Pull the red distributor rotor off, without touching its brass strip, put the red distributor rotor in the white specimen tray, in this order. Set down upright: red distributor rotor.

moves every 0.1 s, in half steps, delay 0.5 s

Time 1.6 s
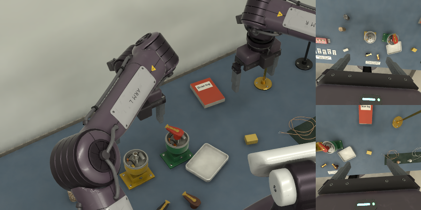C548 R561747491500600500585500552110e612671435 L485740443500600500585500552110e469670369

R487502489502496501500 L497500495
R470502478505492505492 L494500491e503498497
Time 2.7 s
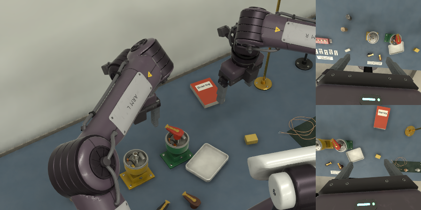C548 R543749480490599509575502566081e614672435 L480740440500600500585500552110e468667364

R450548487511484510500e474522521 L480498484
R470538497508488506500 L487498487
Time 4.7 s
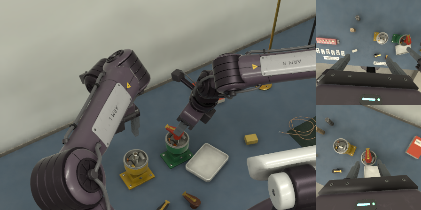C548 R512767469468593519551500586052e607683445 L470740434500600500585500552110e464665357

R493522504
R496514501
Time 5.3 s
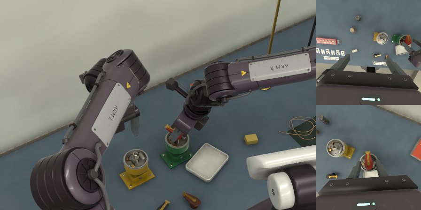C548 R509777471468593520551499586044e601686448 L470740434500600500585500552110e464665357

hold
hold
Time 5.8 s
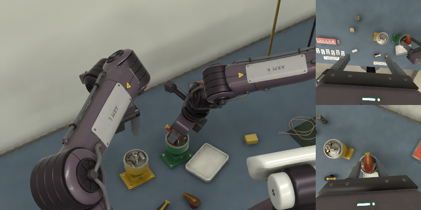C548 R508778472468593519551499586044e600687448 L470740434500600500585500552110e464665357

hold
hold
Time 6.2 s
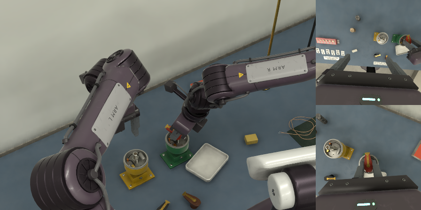C548 R508778472468593519551499586023e600687448 L470740434500600500585500552110e464665357

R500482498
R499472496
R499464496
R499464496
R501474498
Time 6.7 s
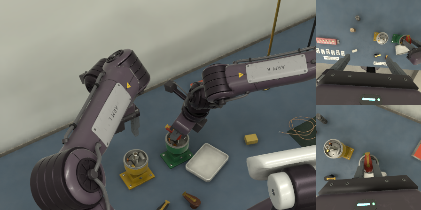C548 R508778472468593519551500586023e600687448 L470740434500600500585500552110e464665357

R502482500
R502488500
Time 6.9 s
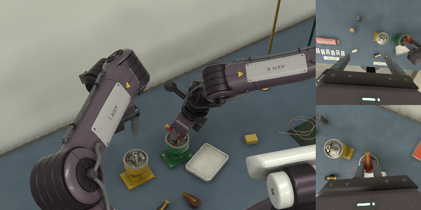C548 R508776472468593519551500586023e600686447 L470740434500600500585500552110e464665356

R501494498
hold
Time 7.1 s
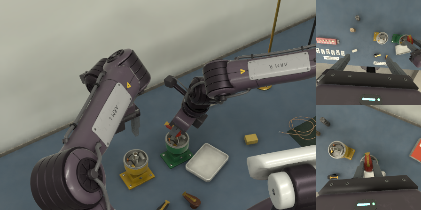C548 R508771471468593520551499586024e601684446 L470740434500600500585500552110e464665356

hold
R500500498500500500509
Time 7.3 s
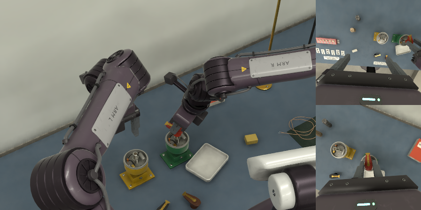C548 R508770471468593519551500586023e602683446 L470740434500600500585500552110e464665357

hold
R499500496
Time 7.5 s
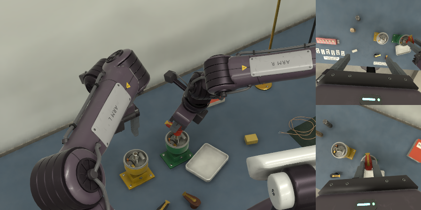C548 R508769472468593519551500586023e602683446 L470740434500600500585500552110e464665357

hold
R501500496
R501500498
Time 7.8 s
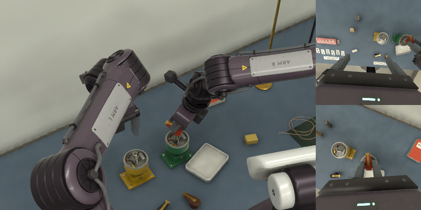C548 R508769472468593519551500586022e602683446 L470740434500600500585500552110e464665357

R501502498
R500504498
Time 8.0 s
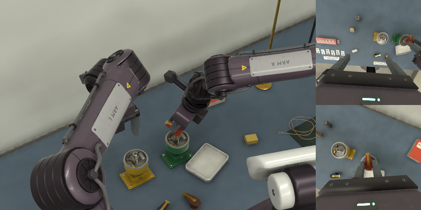C548 R508770471468593519551500586023e602683446 L470740434500600500585500552110e464665357

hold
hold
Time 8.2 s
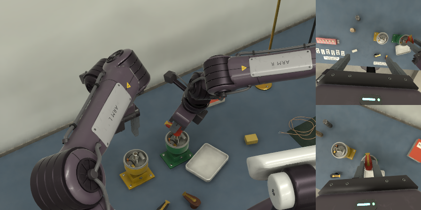C548 R508770471468593519551500586023e602683446 L470740434500600500585500552110e464665357

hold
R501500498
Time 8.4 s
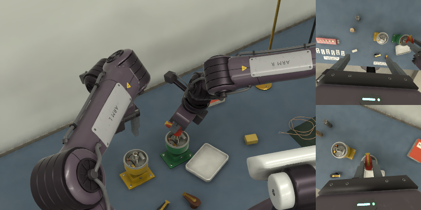C548 R508770471468593519551500586023e602683446 L470740434500600500585500552110e464665357

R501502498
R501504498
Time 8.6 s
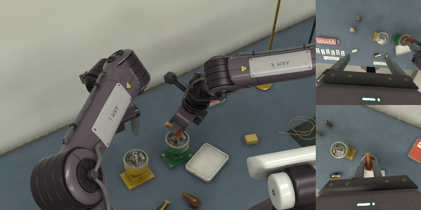C548 R508770471468593519551500586023e601683446 L470740434500600500585500552110e464665357

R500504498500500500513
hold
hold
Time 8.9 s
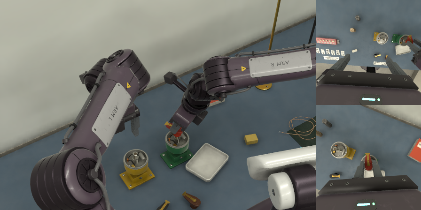C548 R508770471468593519551500586023e602683446 L470740434500600500585500552110e464665357

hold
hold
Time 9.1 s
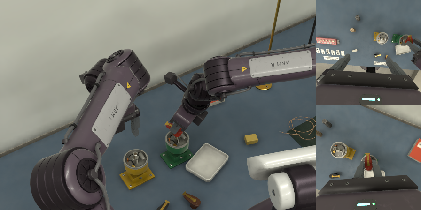C548 R508771471468593520551500586023e602684446 L470740434500600500585500552110e464665357

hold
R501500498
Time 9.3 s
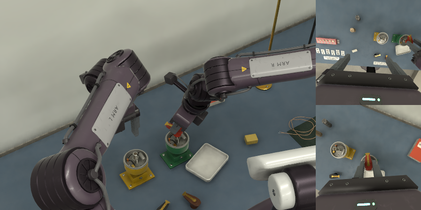C548 R508771471468593520551500586023e601684446 L470740434500600500585500552110e464665357

R501504498
R501510498
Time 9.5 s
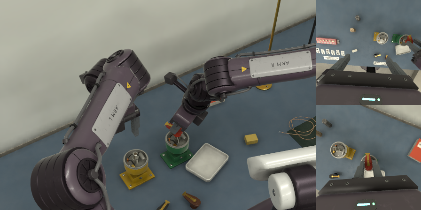C548 R508771471468593519551500586030e601684446 L470740434500600500585500552110e464665357

R500514500
R500516500
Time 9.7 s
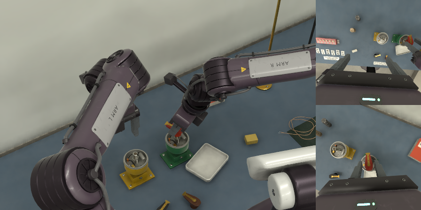C548 R508771471468593519551500586036e601684446 L470740434500600500585500552110e464665357

R501512498
R501506496
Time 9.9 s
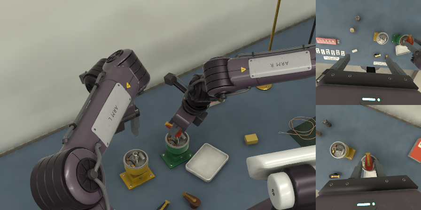C548 R508772471468593519551500586036e601684446 L470740434500600500585500552110e464665357

hold
R500500498
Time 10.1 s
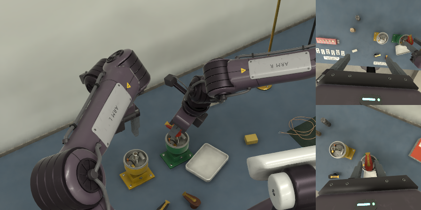C548 R508774472468593519551500586036e601685447 L470740434500600500585500552110e464665357

hold
hold
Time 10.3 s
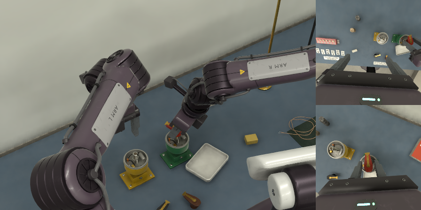C548 R508775472468593519551500586036e601685447 L470740434500600500585500552110e464665357

R501498498500500500477
hold
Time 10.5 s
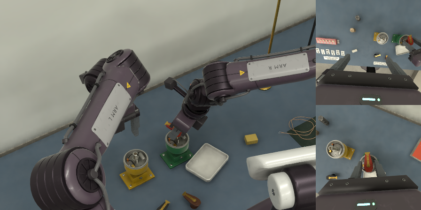C548 R508776471468593519551500586036e601685447 L470740434500600500585500552110e464665357

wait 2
R500498498
hold
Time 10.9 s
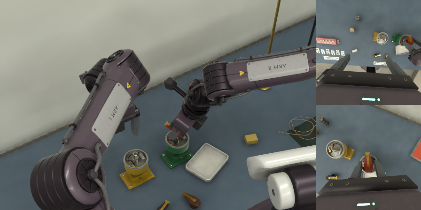C548 R508776472468593519551500586036e601686447 L470740434500600500585500552110e464665357

hold
hold
hold
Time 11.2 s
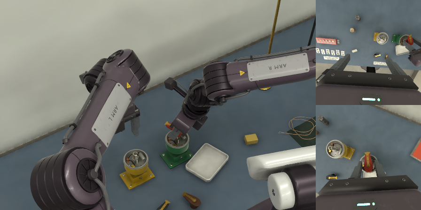C548 R508776472468593519551500586024e601685447 L470740434500600500585500552110e464665357

R500496498
R500492498
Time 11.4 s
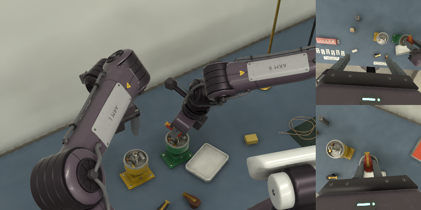C548 R508776472468593519551500586023e601685447 L470740434500600500585500552110e464665357

R500486498
R500480498
R501476498
R501476498
R501484498
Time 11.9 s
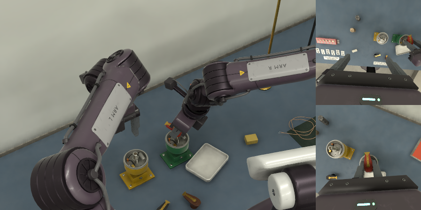C548 R508775472468593519551500586023e601685447 L470740434500600500585500552110e464665357

hold
hold
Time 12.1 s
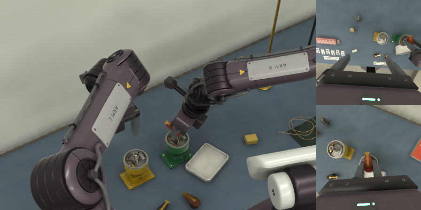C548 R508774472468593519551500586023e601684447 L470740434500600500585500552110e464665357

hold
R513494493
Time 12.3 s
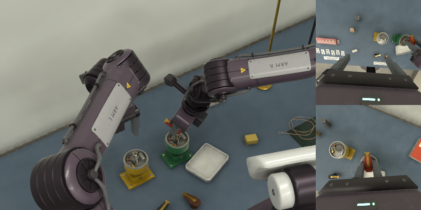C548 R508771472468593519551500586023e602683446 L470740434500600500585500552110e464665357

R528490487e529506499
R551494480500500502500
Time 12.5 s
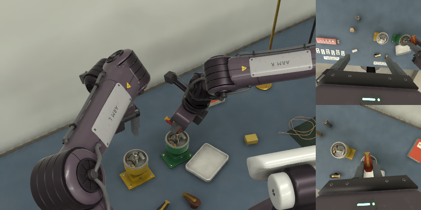C548 R508770472468593519551500586023e602683446 L470740434500600500585500552110e464665357

R568504473
R572526472502500501500
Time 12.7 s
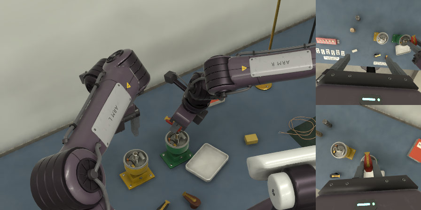C548 R508770471468593519551500586023e602683446 L470740434500600500585500552110e464665357

R568550475502500501500
R553568481500500502500
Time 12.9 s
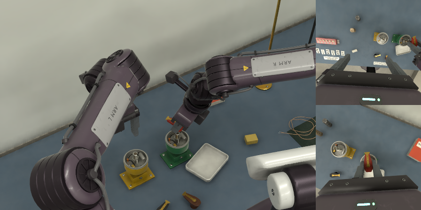C548 R512769470468593519551500586023e605683445 L470740434500600500585500552110e464665357

R536576485500500502500
R520570489
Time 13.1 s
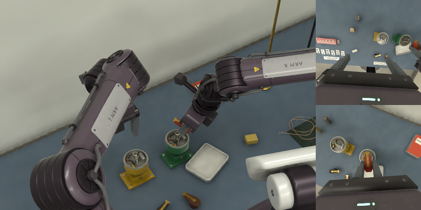C548 R518769468467592520551500586023e613685445 L470740434500600500585500552110e464665356

R511558493
R505542495500500502500e490508509
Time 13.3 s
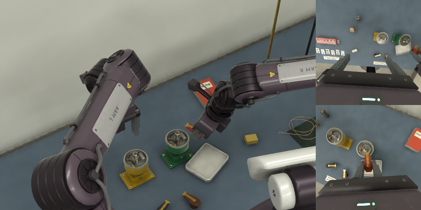C548 R526775465466592521551499586023e620688444 L470740434500600500585500552110e465665357

R503526497e489498505
R501510498
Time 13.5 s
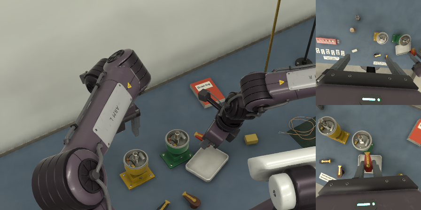C548 R530783464465592520551500586023e623692445 L470740434500600500585500552110e465665357

hold
hold
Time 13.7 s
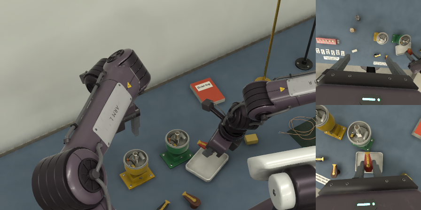C548 R531790463465591521551500586023e623695446 L470740434500600500585500552110e465665357

hold
R500506498
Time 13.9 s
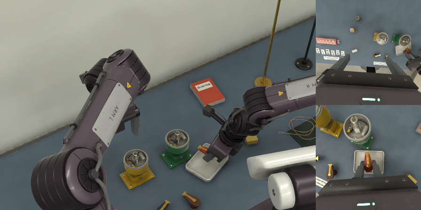C548 R532794463465591521551500586023e622694446 L470740434500600500585500552110e464665357

R500514498
R500520498502502500500
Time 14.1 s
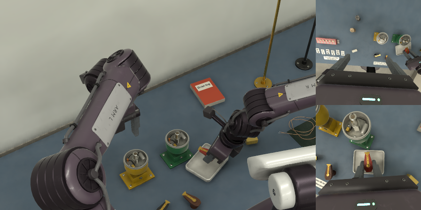C548 R532794463465591521551500586023e622694447 L470740434500600500585500552110e464665357

R501520498
R501516496
R500512498
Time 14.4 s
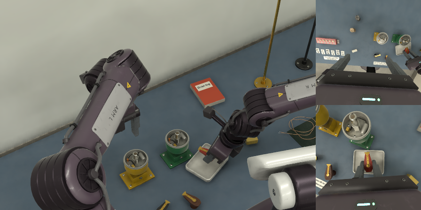C548 R532795463465591521551500586023e622695447 L470740434500600500585500552110e464665357

R500510498
R500508498
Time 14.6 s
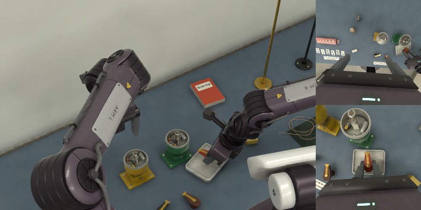C548 R532797463465591521551500586023e621695447 L470740434500600500585500552110e464665357

hold
hold
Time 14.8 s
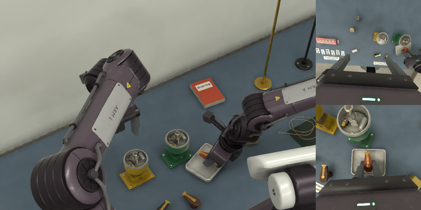C548 R532799463465591522552500586023e620696448 L470740434500600500585500552110e464665357

R500500498500500500523
hold
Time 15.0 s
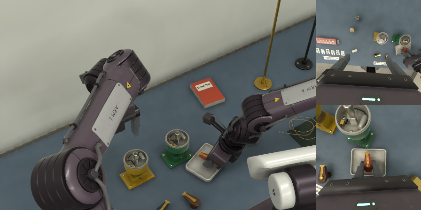C548 R532801463465591522552500586023e620697448 L470740434500600500585500552110e464665357

hold
hold
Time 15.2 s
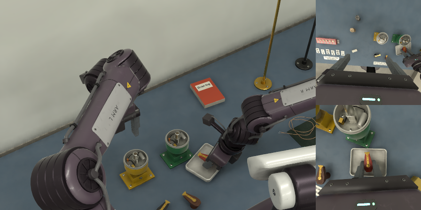C548 R532801463465591522552500586023e619697449 L470740434500600500585500552110e464665357

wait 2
R501496496
R503488495
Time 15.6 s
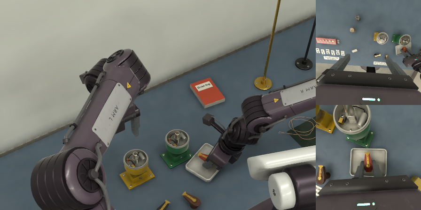C548 R532801463465591521552500586025e619697449 L470740434500600500585500552110e464665357

R507476494500500500540
R508458492500500500540
